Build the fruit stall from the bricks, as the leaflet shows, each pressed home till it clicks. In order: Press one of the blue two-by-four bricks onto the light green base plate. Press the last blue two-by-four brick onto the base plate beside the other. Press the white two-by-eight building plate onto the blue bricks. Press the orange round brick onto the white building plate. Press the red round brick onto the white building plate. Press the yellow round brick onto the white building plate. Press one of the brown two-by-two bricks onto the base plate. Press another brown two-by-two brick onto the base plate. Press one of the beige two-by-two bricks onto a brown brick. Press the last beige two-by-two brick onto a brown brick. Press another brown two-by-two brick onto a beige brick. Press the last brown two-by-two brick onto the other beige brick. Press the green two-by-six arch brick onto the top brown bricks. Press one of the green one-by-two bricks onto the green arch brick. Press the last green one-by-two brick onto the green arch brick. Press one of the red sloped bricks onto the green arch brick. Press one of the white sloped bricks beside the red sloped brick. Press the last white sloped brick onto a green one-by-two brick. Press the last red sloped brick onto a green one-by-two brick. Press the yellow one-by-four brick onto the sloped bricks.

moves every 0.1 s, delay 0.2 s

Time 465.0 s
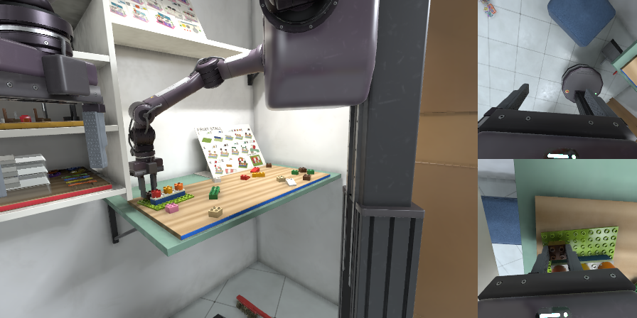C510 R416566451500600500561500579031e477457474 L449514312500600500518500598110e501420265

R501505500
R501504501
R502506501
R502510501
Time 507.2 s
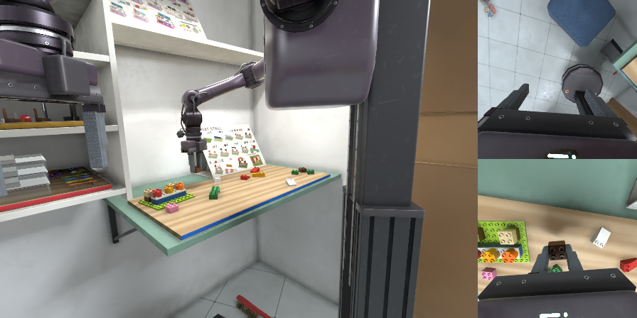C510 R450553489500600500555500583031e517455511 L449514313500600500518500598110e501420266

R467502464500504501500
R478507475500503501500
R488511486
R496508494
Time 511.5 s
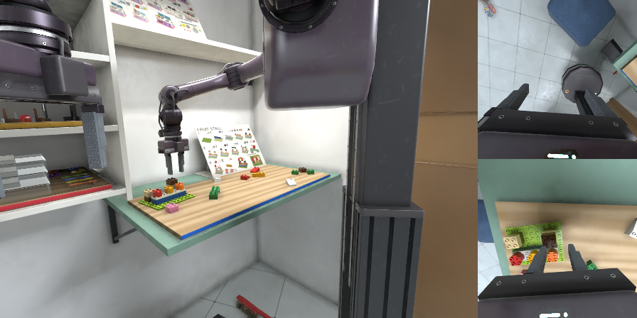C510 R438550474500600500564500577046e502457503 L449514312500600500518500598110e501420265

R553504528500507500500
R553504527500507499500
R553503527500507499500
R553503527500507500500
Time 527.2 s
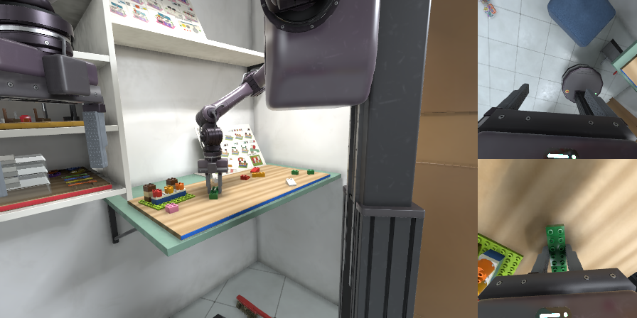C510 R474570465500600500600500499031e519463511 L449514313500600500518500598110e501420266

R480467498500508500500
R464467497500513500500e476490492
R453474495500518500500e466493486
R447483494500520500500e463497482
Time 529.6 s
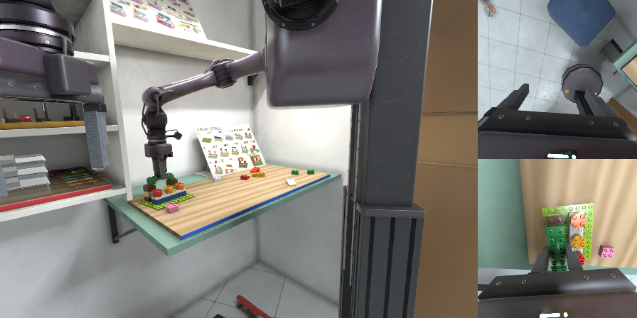C510 R425553461499600500578501438031e487457490 L450514312500600500518500598110e501420266

R502507501
R501502501
R501501500500499500500
R501500500
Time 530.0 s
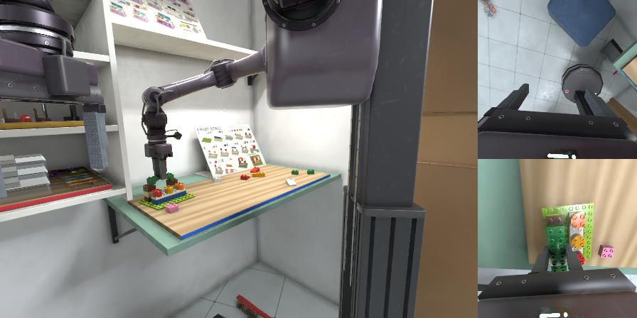C510 R425553461500600500578500438031e487457490 L449514312500600500518500598110e500419266

hold
R500500499
R501503500
R502506501
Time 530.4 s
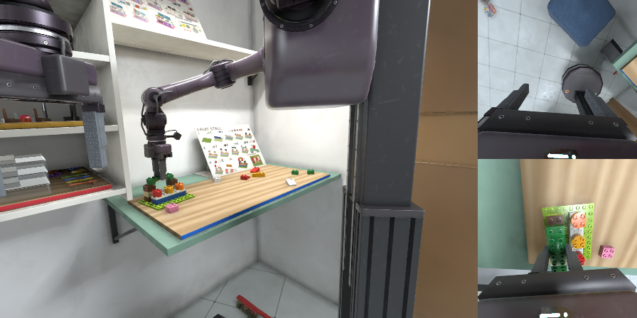C510 R424553461500600500579500438031e487457490 L449514312500600500518500598110e501420265

R502509501
R502510501
hold
hold
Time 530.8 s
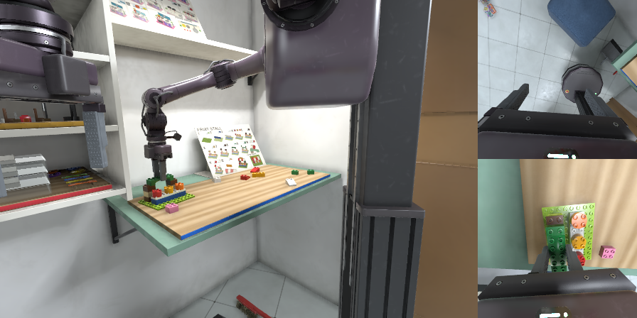C510 R424554461499600500579501438031e487457490 L449514312500600500518500598110e501420266

hold
R503504501
R503501501500500500510
R503500501
hold
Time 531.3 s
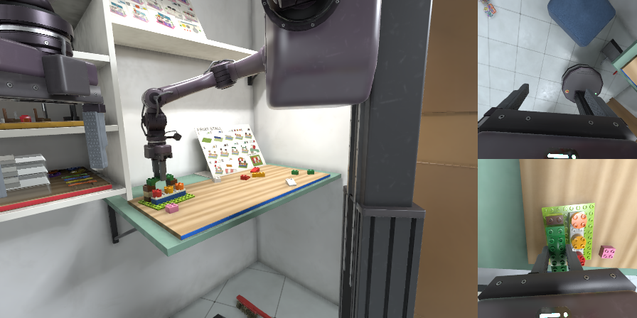C510 R424554461499600500579500438031e487457490 L449514312500600500518500598110e501420266

hold
R502499501
hold
R501497500
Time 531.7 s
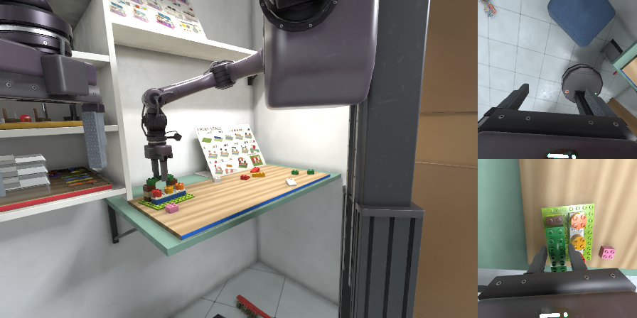C510 R425554461499600500579500438041e487457491 L449514312500600500518500598110e501420265

R501489500
R504480502500500500505e499485502
R516478509e511482513
R531481517e523482524
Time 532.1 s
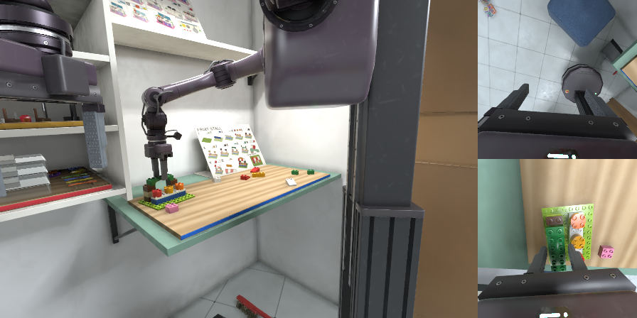C510 R425551461500600500579500438041e488454491 L449514312500600500518500598110e501420265

R545492524e534487531
R554502529e542495532
R557506530
R556506530
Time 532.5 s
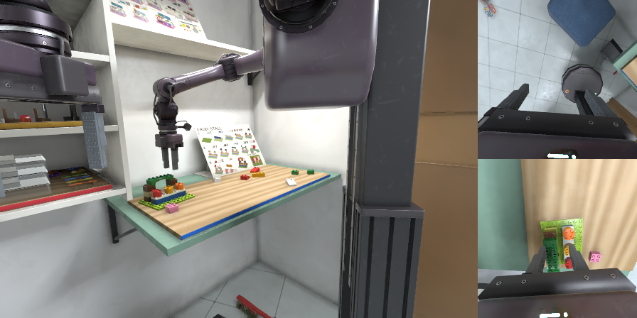C510 R437545467499600500579501438046e498449501 L449514312500600500518500598110e501420265

R555506529
R555505528
R556505529
R556506530
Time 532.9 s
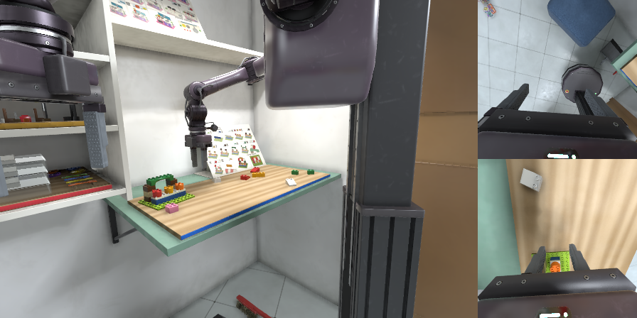C510 R465548482499600500579500438046e529450515 L449514313500600500518500598110e501420266

R555506529
R555505529
R555505529
R556505529e559502482
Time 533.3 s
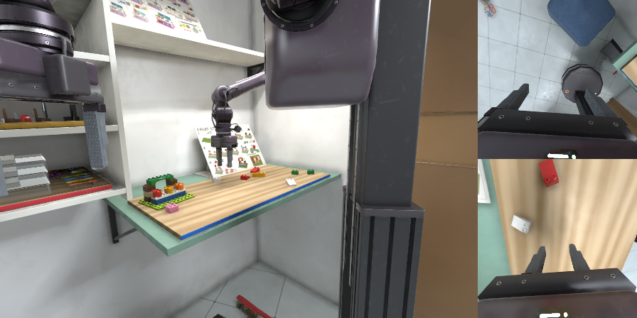C510 R486550494499600500579500438046e551452516 L449514313500600500518500598110e501420266

R556506529e555502477
R555506528e549498475
R555505529e544495473
R555505530e537493474
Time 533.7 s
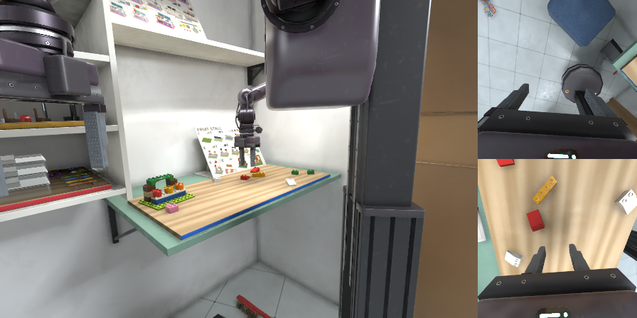C510 R511553506499600499579500438046e578452508 L449514313500600500518500598110e501420266

R555505529e530494476
R555505528e523493478
R556505528e518492481
R555505529e513493485
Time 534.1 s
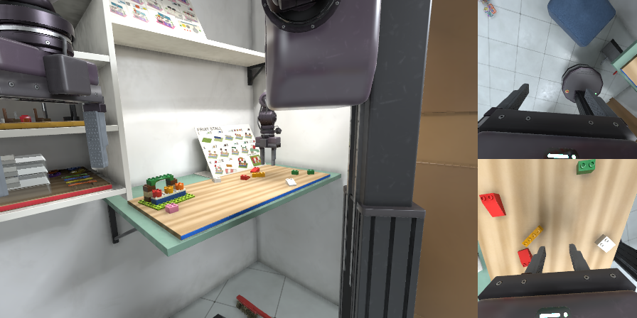C510 R535555520499600499579500438046e595449496 L449514313500600500518500598110e501420266

R551507527e508496490
R547509524e506498493
R533512517
R519515509
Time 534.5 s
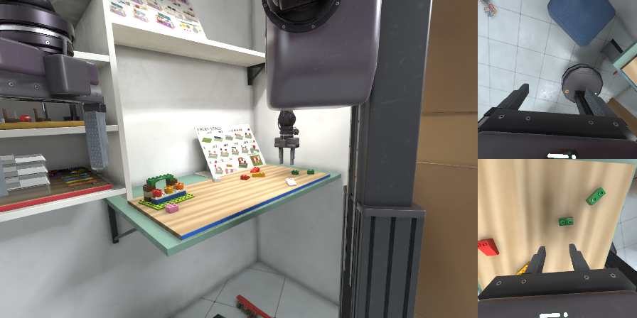C510 R562559533499600499579500438046e602446488 L449514313500600500518500598110e501420266

R508510503
hold
hold
hold
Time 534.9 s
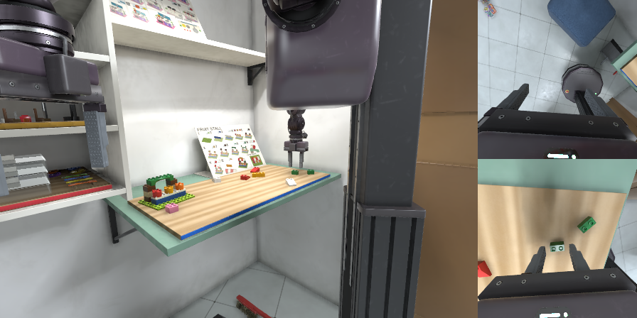C510 R570564537499600499579500438046e602447489 L449514313500600500518500598110e500420266

hold
hold
hold
R499499499
hold
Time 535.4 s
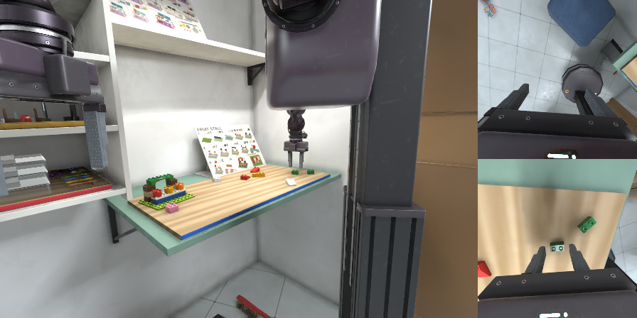C510 R570564537499600500579500438046e602447489 L449514313500600500518500598110e500420266

hold
R501500499
hold
R501504499500499499500
R501511499
R500515500500499500500
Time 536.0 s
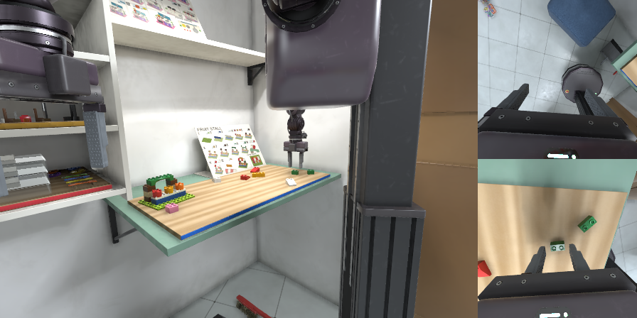C510 R569564537500600500579500438046e601448490 L449514313500600500518500598110e500420266

R500514500
R501510499
hold
hold
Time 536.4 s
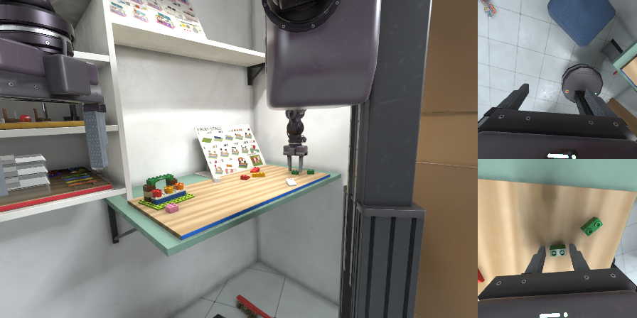C510 R569569537500600499580499439046e600450492 L449514313500600500518500598110e500420266

R502499499501500500460
R501499499501500500460
R501499499500500500460
hold
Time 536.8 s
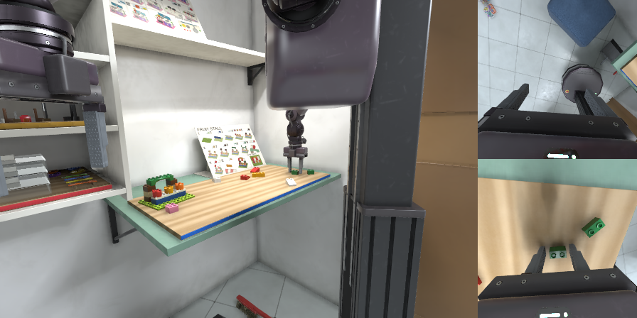C510 R569571537500600500580500439046e600450492 L449514313500600500518500598110e500420266

R501500500500500500462
hold
hold
R501500499
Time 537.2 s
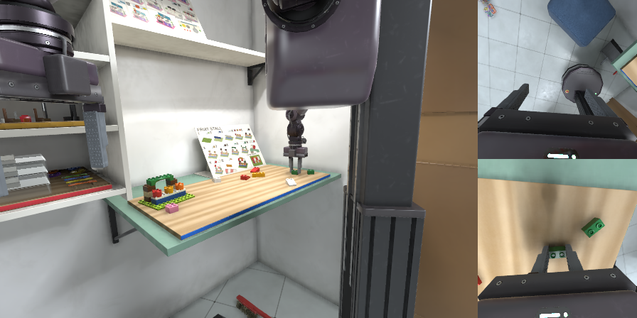C510 R569570537500600500580500439031e599450492 L449514313500600500518500598110e500420266

R501501499
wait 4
R499488498e505496495
R495475497e508490491
R482469491e507489492
R467471483
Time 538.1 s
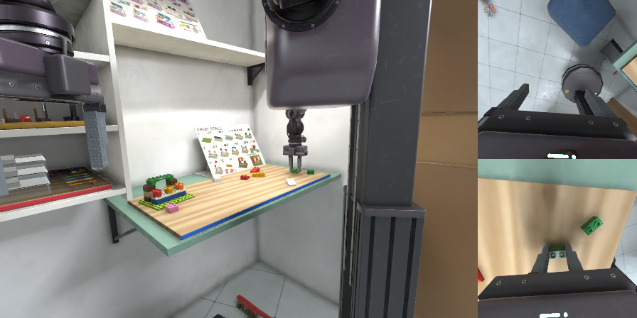C510 R568567537500600500580500439031e600450491 L449514313500600500518500598110e500419266

R456480477
R450489475
R447493475e484509517
R447494475e481512520
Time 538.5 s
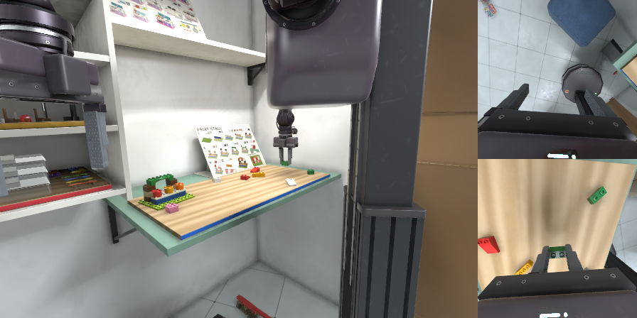C510 R553556529501600500580500439031e601446490 L449514312500600500518500598110e500419266

R448493474e477510522
R449493474e471506525
R448493474e464507526
R448493474e459506526
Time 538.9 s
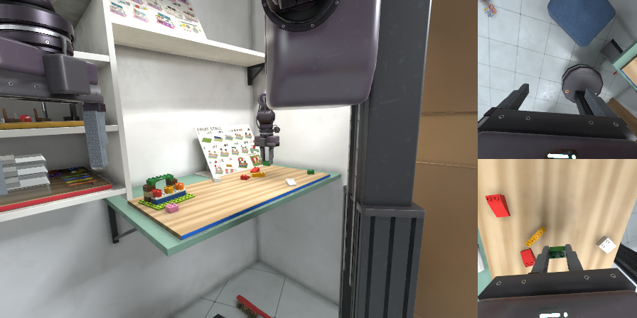C510 R526553517500600500580500439031e589451501 L449514313500600500518500598110e501420266

R448493474e453503525
R448493474499501501500e449503521
R448493474
R448493475
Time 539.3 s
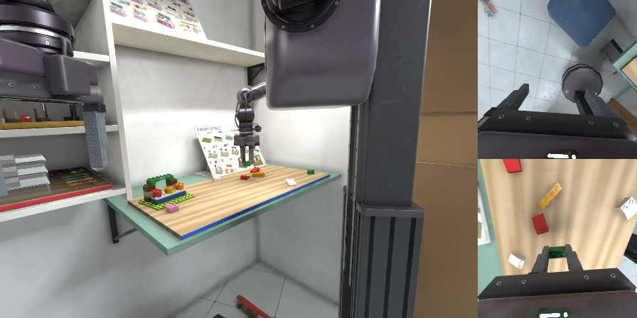C510 R502550506500600500579500439031e569452512 L449514313500600500518500598110e501420266

R448492474500500500500
R448492474
R448493474
R449493474
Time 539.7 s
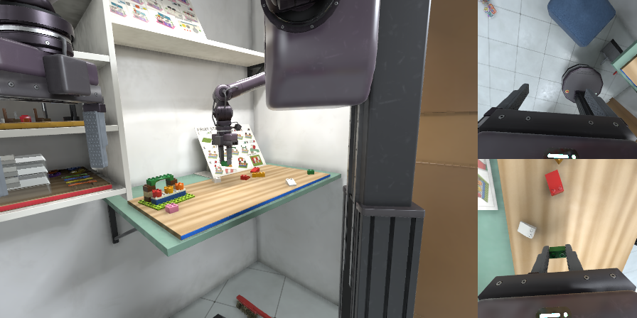C510 R478547495500600500579499439031e542451516 L449514313500600500518500598110e501420266

R449493474e442495488
R449493475e444494482
R448493475
R450495475
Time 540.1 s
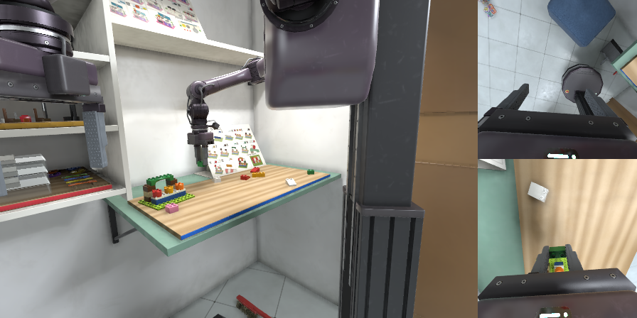C510 R454545483501600499579499439031e517449512 L449514313500600500518500598110e501420266

R460503479500501500500
R471512485
R486518493500500501500
R497518499
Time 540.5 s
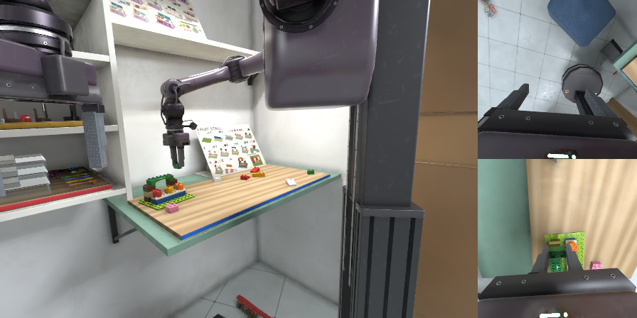C510 R437545475501600500579499438031e502450503 L449514312500600500518500598110e501420266

R502512502
hold
hold
hold
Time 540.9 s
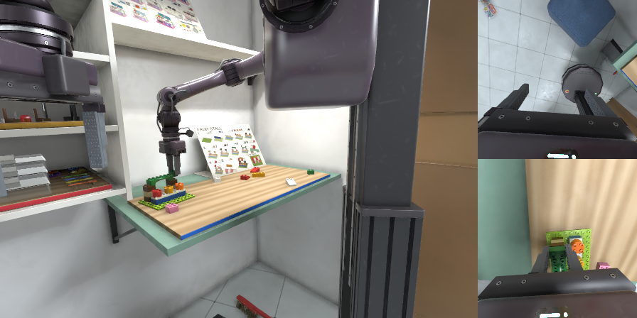C510 R435552474500600500579500438031e497454500 L449514313500600500518500598110e501420265

R499501497
R498503496
R499504497
R500504499
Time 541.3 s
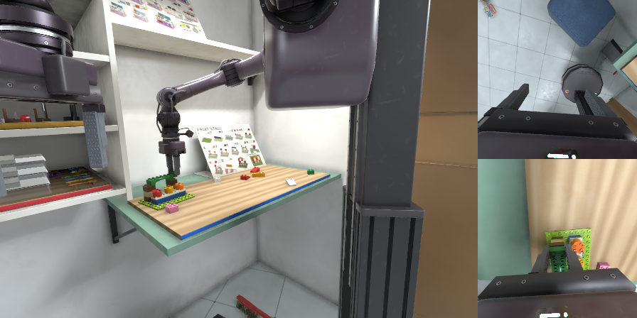C510 R434553473500600500579499438031e496454499 L449514313500600500518500598110e501420265

R501506500500500501500
R501508500
hold
hold
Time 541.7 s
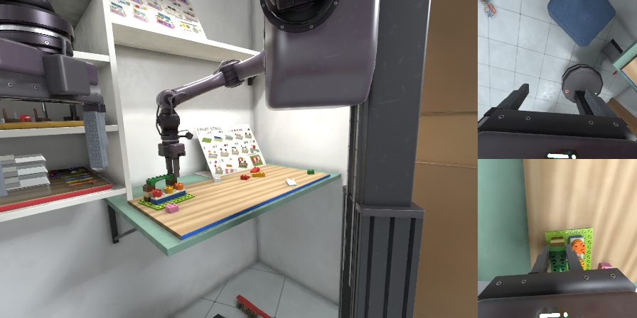C510 R434555473500600500579500438031e496455499 L449514313500600500518500598110e501420265

hold
R501502500
R501500500500500500510
hold
R501499500
